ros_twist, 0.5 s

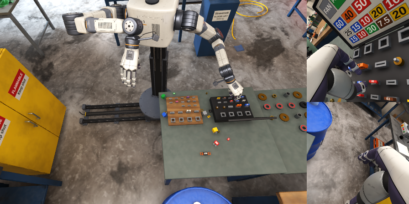R 520 19 1380, 0 0 -100, 100 0 0, 96, tips 15 -12 123, 21 106 124, 4 106 125, -13 107 122, -28 104 102. L 287 620 990, -5 26 -96, -73 -67 -14, 7, tips 15 -31 125, 15 -62 126, 7 -44 74, -10 -40 66, -21 -39 59. Base. Camera 1008 240 2019, -48 -14 -86, -22 98 -4

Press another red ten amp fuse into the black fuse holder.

right_twist: {linear: {x: 0.000, y: 0.000, z: 0.000}, angular: {x: 0.00, y: 0.00, z: 0.00}}
right_gripper: {position: 0.096}
right_thumb: {thumb_x: 0.000, thumb_y: 0.000, thumb_z: 0.000}
right_index: {index_x: 0.000, index_y: 0.000, index_z: 0.000}
right_middle: {middle_x: 0.000, middle_y: 0.000, middle_z: 0.000}
right_ring: {ring_x: 0.000, ring_y: 0.000, ring_z: 0.000}
right_little: {little_x: 0.000, little_y: 0.000, little_z: 0.000}
left_twist: {linear: {x: 0.002, y: -0.005, z: -0.011}, angular: {x: 0.15, y: 0.27, z: -0.77}}
left_gripper: {position: 0.007}
left_thumb: {thumb_x: 0.000, thumb_y: 0.000, thumb_z: 0.000}
left_index: {index_x: 0.000, index_y: 0.000, index_z: 0.000}
left_middle: {middle_x: 0.000, middle_y: 0.000, middle_z: 0.000}
left_ring: {ring_x: 0.000, ring_y: 0.000, ring_z: 0.000}
left_little: {little_x: 0.000, little_y: 0.000, little_z: 0.000}
cmd_vel: {linear: {x: 0.000, y: 0.000}, angular: {z: 0.000}}
